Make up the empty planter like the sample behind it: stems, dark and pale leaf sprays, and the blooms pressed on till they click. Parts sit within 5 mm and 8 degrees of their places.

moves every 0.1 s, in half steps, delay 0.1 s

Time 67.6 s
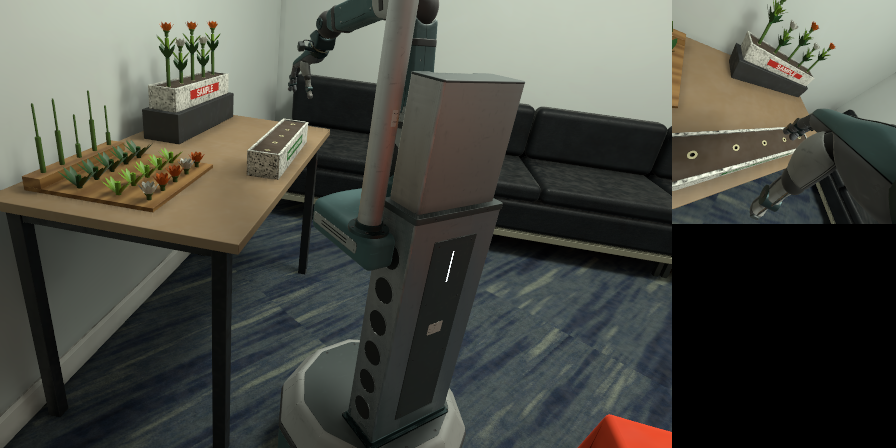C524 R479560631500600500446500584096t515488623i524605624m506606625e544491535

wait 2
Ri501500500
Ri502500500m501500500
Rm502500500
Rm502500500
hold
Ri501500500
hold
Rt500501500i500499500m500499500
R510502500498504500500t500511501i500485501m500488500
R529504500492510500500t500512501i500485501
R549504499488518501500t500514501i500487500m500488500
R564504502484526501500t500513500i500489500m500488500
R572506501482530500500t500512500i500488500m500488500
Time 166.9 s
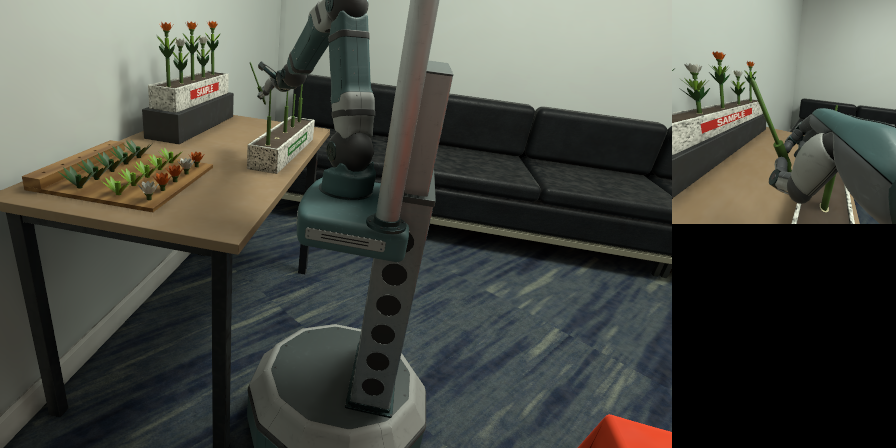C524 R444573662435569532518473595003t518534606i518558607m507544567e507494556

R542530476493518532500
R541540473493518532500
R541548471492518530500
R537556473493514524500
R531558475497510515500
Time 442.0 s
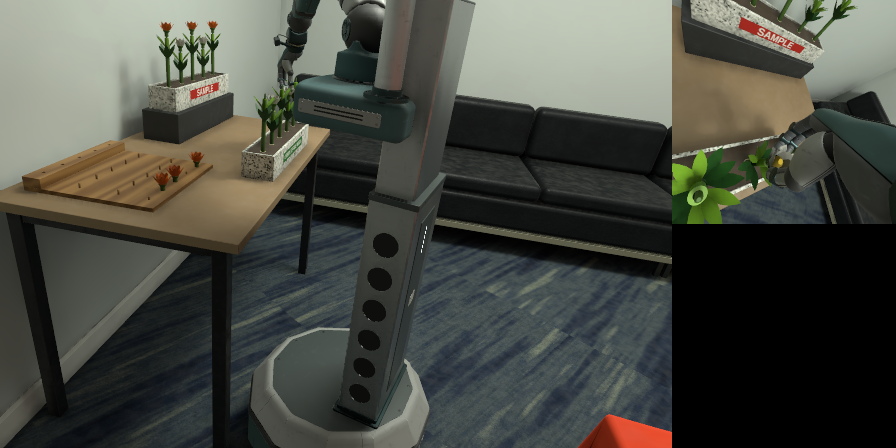C524 R464567679518597482453525585026t515525624i524565625m507569625e496457599

R500532498t504534487i498485495m499482493
R500532498t504536486i498484495
hold
hold
R498530498
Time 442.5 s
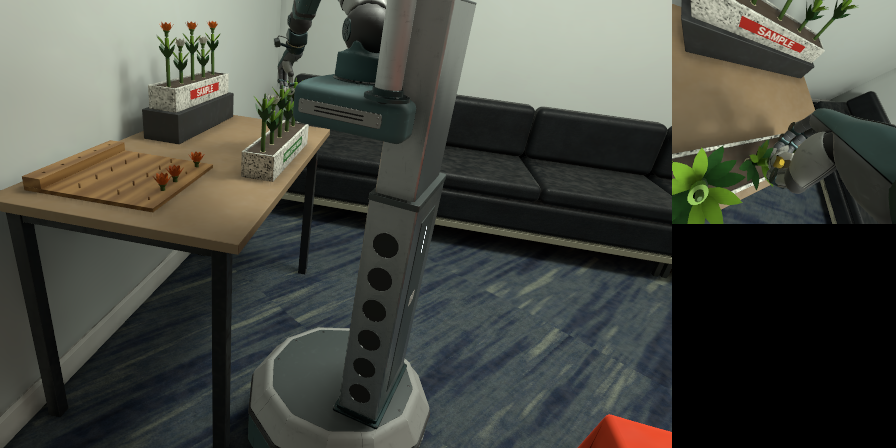C524 R464568679518597482453525585025t514525624i524563624m506567625e495458600

hold
hold
R498528498
R498514498
R498500498
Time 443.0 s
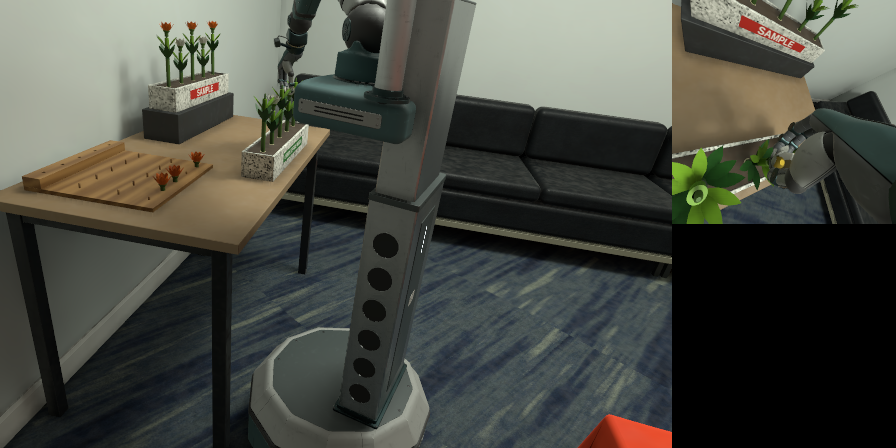C524 R464568679518597482453525585024t513526623i524562624m506568625e496458599

R498490498
R498482498
R500484498i497485494m499480492
R500492498t504528491i497488496m500483494
Rt504524492i498490496m500485494
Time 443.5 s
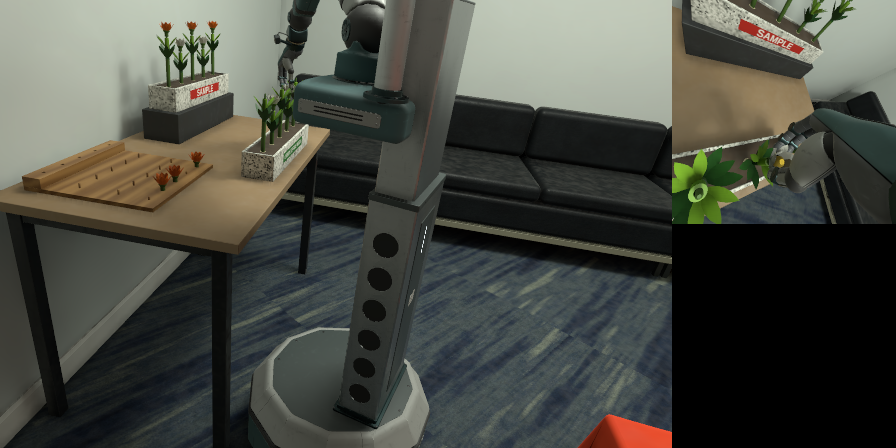C524 R464565679518597482453525585025t514527624i525564625m506569626e496456598

hold
Ri498489496
hold
hold
R498508500t501512497i499494498m500492497
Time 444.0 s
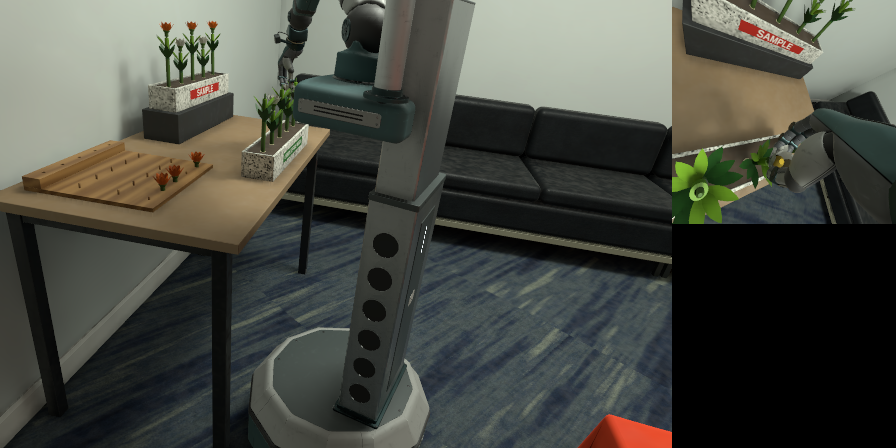C524 R464565679518597482453525585025t515527624i524565625m506569626e496456598

R498516500t500500501i501500500m500499500
Rt500498500i500502500m500502500
Rt500497500i500504500m500504500
R500500498t500491499i500512500m500510499
Rt501481500i500521500m500518499
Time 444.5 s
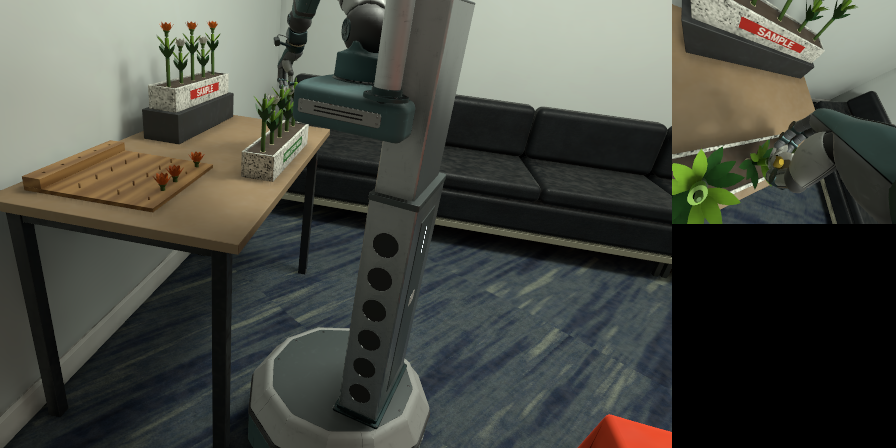C524 R464567679518597482453525585033t514523624i525568625m506573626e496457599

Rt501485500i499516500m500512499
R500498500t501492501i499508500
R500480500t500499500
R500464500m500499500
R497458497t500501500
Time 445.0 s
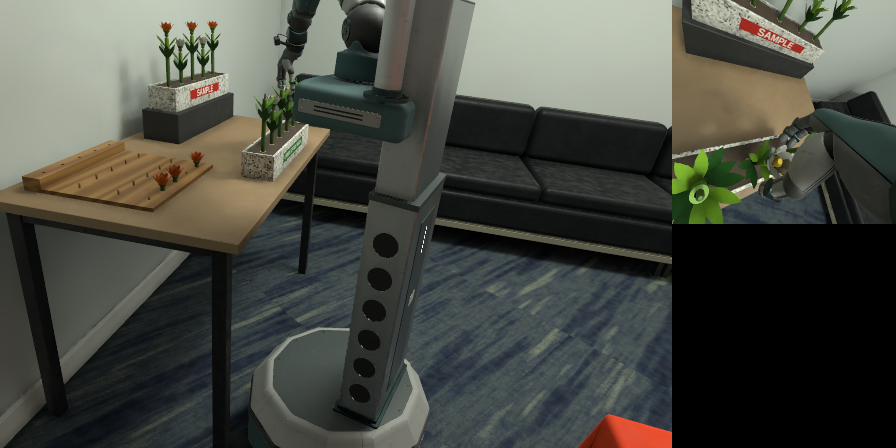C524 R464564679518597482453525585063t515508624i524586625m506586625e496455597

R494462491
R483466477500498500500
R469466464500496502500
R452478441498496502500
R438498424497496505500
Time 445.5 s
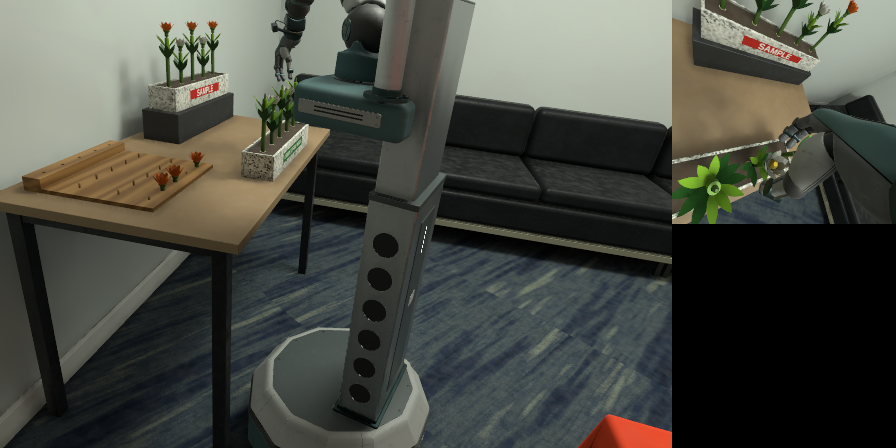C524 R460555673518597483451524584062t515508624i524586625m506585625e495448590

R433520419497498507500
R433534420497500507500
R433544420495502507500
R436550422495504507500
R436554424496504509500
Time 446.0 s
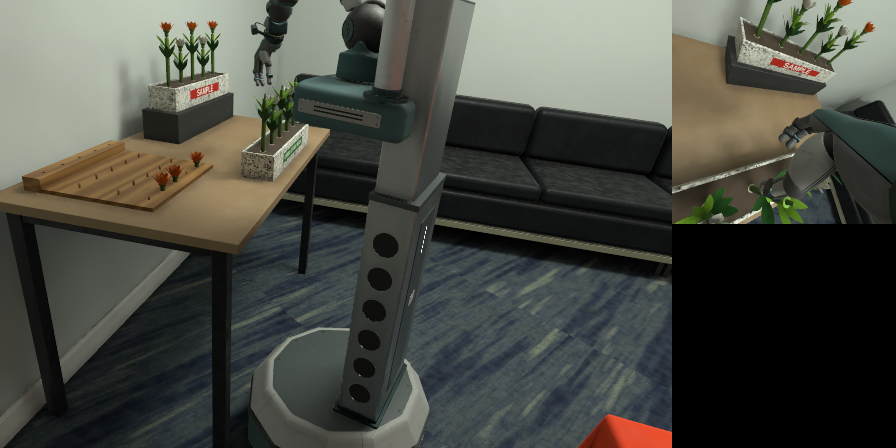C524 R443562652512597480450524583062t515508624i524586625m506585625e488446584

R436554424496506509500
R438556424493506508500
R439556425493504508500
R439558425493502508500
R437558426495502507500
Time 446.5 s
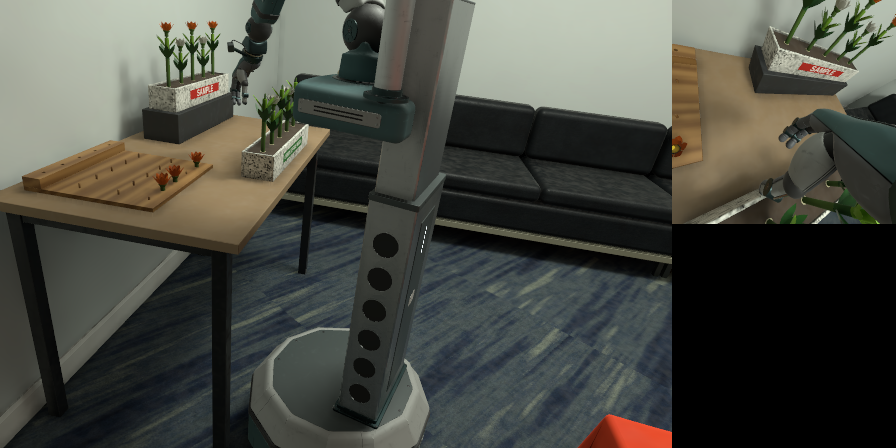C524 R429575634505597475451524584062t515508624i524586625m506585625e479449582

R437560426495500507500
R439560425495500507500
R439560425495498505500
R441562429497494505500
R448558440498490502500
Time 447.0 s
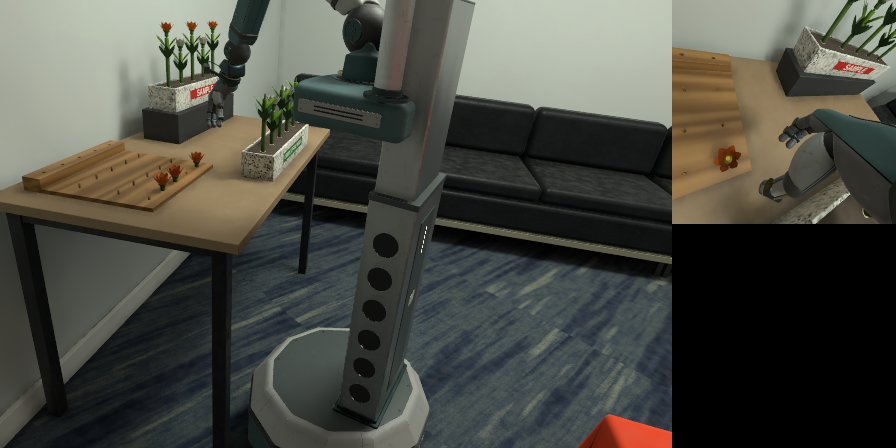C524 R413591615500595470450525583062t515508624i524586625m506585625e466459579

R458550450498490502500
R469536464500492500500
R483526477500494500500
R489516488
R494510493
